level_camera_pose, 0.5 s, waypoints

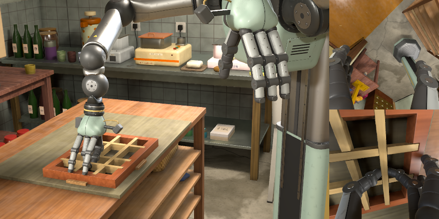R -231 588 1301, -9 98 -17, -35 -19 -92, 6, tips 0 -12 143, 23 78 145, 0 11 145, -23 78 145. L 132 205 774, 0 100 0, -39 0 92, 126, tips 0 76 145, 23 -74 147, 0 -74 147, -23 -74 147. Base. Camera 628, -1 31 95, 100 2 0
R442647575491598483465481408006t500500500i500500500m500500500r500500500 L533551444500600500461500592126t500500500i500500500m500500500r500500500 B500500500

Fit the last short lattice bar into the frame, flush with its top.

R442647575491598483465481408009t500499500m500501500
